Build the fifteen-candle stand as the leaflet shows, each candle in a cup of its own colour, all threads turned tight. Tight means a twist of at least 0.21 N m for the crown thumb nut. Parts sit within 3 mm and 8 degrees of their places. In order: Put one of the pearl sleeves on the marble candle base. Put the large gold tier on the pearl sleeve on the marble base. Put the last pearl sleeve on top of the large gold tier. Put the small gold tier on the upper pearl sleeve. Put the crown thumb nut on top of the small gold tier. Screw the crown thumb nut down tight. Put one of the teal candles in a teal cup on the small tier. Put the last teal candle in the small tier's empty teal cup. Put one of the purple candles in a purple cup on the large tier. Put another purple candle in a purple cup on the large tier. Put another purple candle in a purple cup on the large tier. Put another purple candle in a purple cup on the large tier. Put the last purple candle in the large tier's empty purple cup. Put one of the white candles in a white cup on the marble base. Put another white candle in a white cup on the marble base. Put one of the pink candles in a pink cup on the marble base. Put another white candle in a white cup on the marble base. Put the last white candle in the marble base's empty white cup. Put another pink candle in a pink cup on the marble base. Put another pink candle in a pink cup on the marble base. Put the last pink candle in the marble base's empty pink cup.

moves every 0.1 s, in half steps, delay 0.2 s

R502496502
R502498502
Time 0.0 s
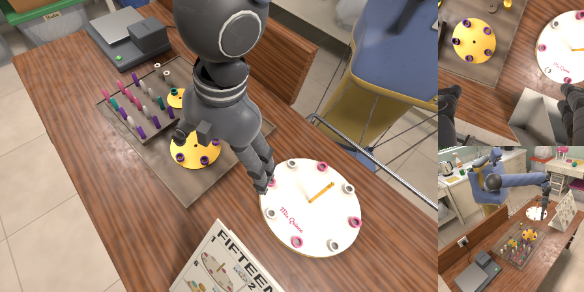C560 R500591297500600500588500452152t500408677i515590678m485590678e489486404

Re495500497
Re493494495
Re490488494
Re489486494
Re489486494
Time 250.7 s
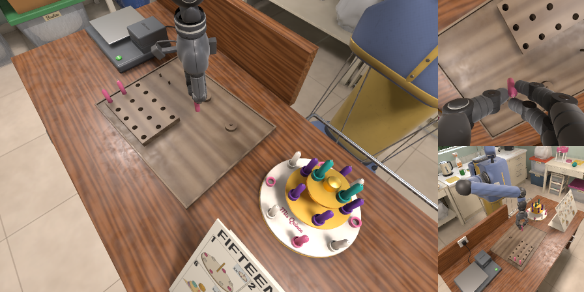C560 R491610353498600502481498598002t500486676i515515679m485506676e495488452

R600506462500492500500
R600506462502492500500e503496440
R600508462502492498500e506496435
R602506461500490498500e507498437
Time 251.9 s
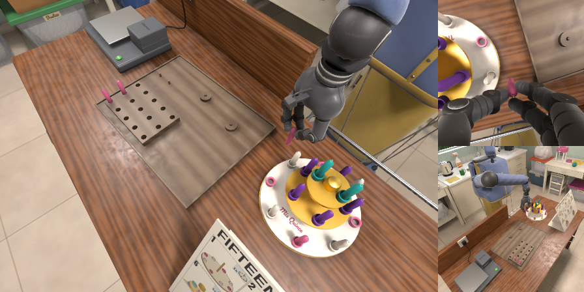C560 R555615327497600504463496593002t500486676i515515679m485506676e504486404

R592506463500492498500e532504423
R572504472500492500500
R549502483
R525500492500498498500
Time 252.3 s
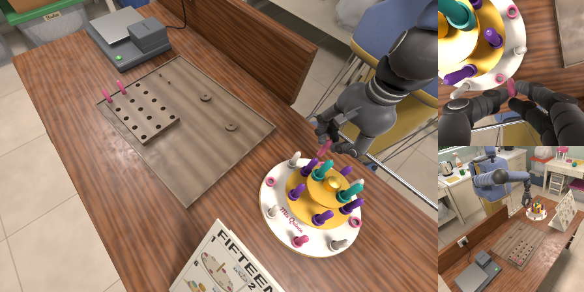C560 R575617319497600504457495590002t500486676i515515679m485506676e512486386

R508500498
R502498500
hold
R501498496
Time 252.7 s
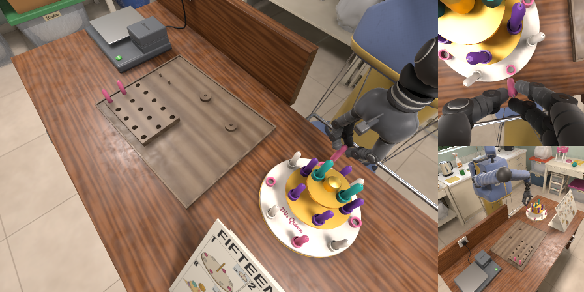C560 R579618318497600504456495590002t500486676i515515679m485506676e512486384

R484504491
R470510486502500500500
R477514489
R493514495
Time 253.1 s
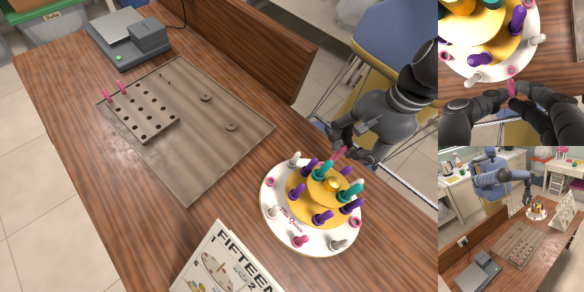C560 R577618316497600504456495590002t500486676i515515679m485506676e511488384

R502512500
R504512499
R504514499
R502516500
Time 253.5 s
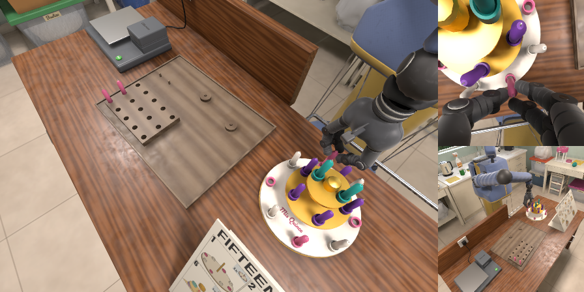C560 R574622315498600505456495590002t500486676i515515679m485506676e511490383

R502518500
R502516500
R504508501
hold
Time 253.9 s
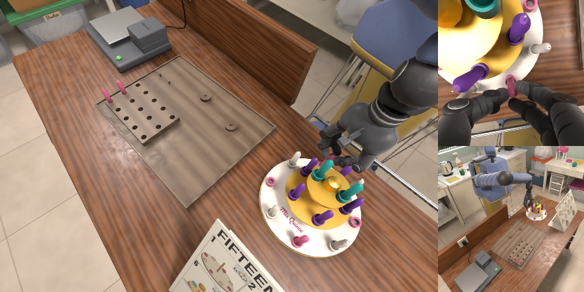C560 R574626315498600505456495590002t500486676i515515679m485506676e510493382

R502498500
hold
hold
hold
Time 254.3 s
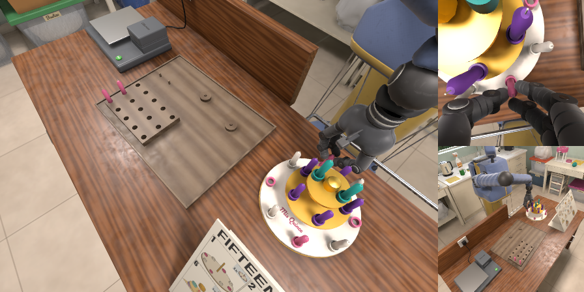C560 R574626315498600505456495590002t500486676i515515679m485506676e510493382

R504500499
hold
R502500500
hold
hold
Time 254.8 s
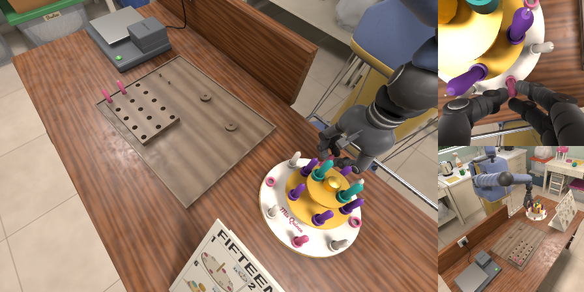C560 R574627315498600505456495590002t500486676i515515678m485506676e510494382

Rt500503499i500494498
R502498500t500501500i500498500
Rt500499500i500501500m500501500
Rt500498500i500502500m500503500
Rt500497499i500503499m500504500
